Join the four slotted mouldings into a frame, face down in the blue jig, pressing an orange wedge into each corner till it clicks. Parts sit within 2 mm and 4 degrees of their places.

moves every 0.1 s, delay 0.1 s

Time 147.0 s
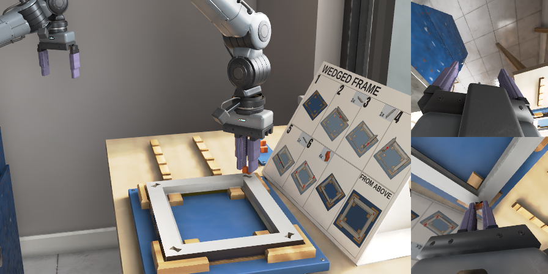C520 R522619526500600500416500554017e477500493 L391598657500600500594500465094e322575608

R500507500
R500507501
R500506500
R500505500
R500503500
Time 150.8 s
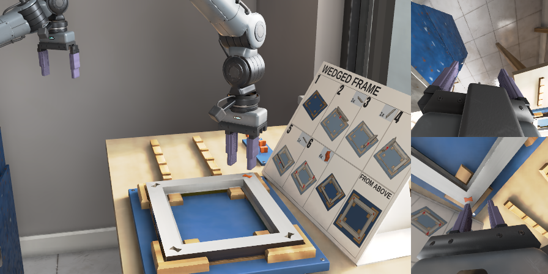C520 R520620535499600501413499549038e480500497 L391598657500600500594500465094e322575608

R512500555500483500500
R514500555500481500500
R516500554500479499500e514508547
R519500553500478499500e511506552
R522500552500477499500
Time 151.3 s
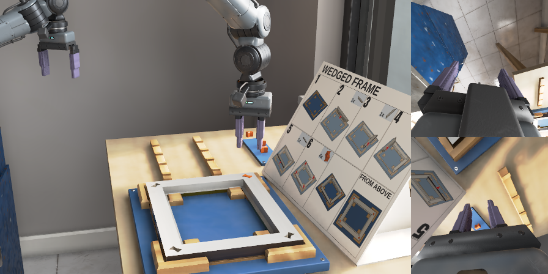C520 R527620564499600500401499516038e488505519 L391598657500600500594500465094e322574608

R522505543499478499500
R518510532499482499500
R512513518500489500500
R506513507500495500500
R502508501
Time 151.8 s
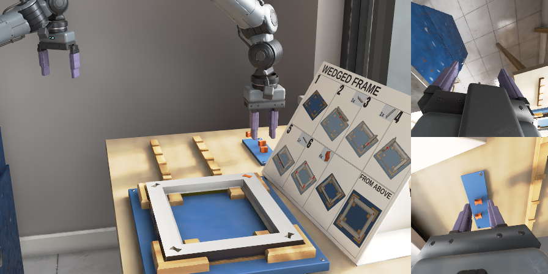C520 R537623585499600500402499481038e490511546 L391598657500600500594500465094e322574608

hold
hold
hold
hold
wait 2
R500505500
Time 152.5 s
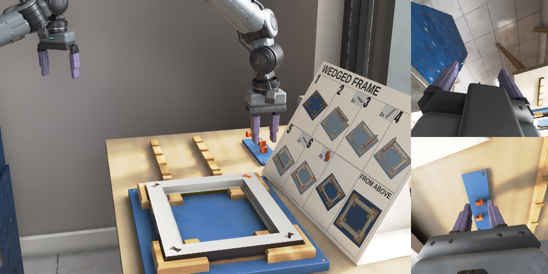C520 R538625585500600500402500480038e489512547 L391598657500600500594500465094e322574608

R500510500
R499512500
R499510500501499500500
R500506499
hold
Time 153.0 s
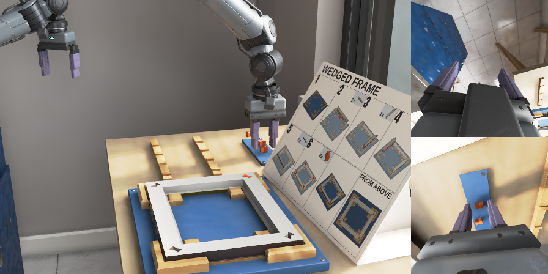C520 R537630585500600500402500479038e489515549 L391598657500600500594500465094e322574608

hold
hold
hold
R500500500500500500462
hold
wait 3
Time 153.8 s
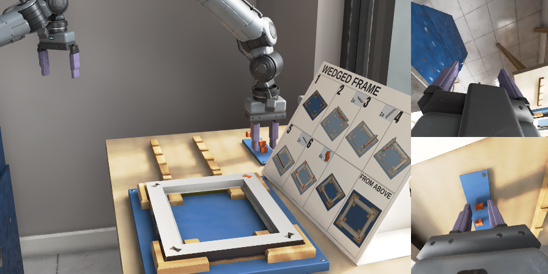C520 R538630585500600500402500479037e489515549 L391598657500600500594500465094e322574608

hold
R500499500
R500494500
R500486500
R500475500
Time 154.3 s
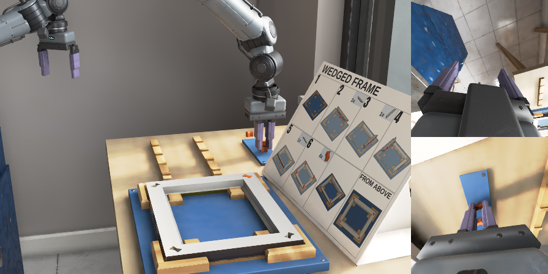C520 R538629585500600500402500479017e489515548 L391598657500600500594500465094e322574608

R499469497499501500500
R494477488499503500500
R488490477500505500500
R480498461500507500500
R475500449500509501500
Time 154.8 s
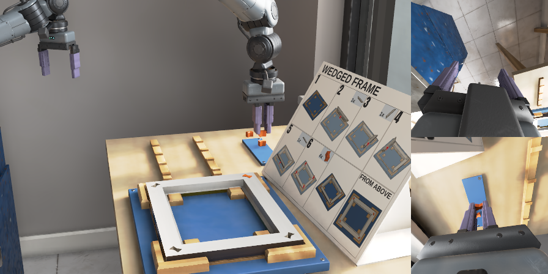C520 R535618580501600500401501483017e490507536 L391598657500600500594500465094e322574608

R474500444500511501500
R474500443500511500500
R474500443500511500500e480494444 Le500500501
R474501442500511501500
R475501442501510501500
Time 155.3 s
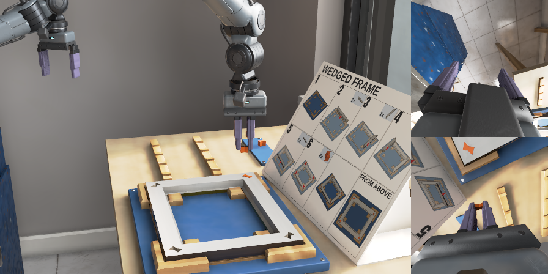C520 R522618553501600500400501500017e483502505 L391598657500600500594500465094e322574608

R477500441500510500500
R478500441500510500500e469493458
R478500441500510500500e467494462
R478500441500510501500e467490465
R478501440500509501500e467491470
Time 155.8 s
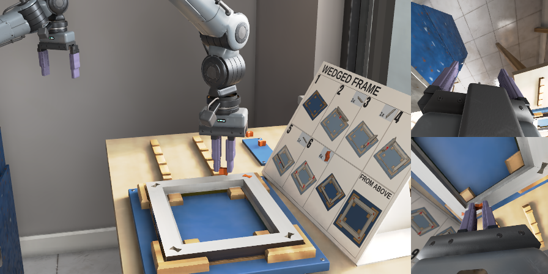C520 R508618518501600500402501522017e467498480 L391598657500600500594500465094e322574608

R480501440500509500500
R480500440500510500500
R481499440500509500500
R482500440500509500500e470495482
R482500440500509500500
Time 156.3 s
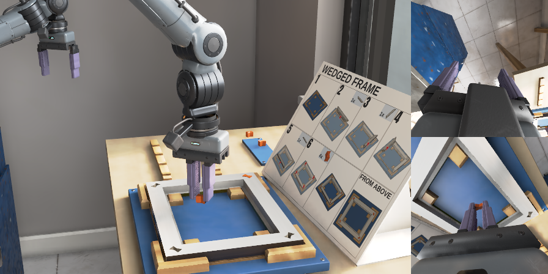C520 R496618485500600500408500539017e450493466 L391598657500600500594500465094e322575608

R481501441500509500500
R484500447499508500500
R487500455499507500500
R493503471
R497505486500502500500
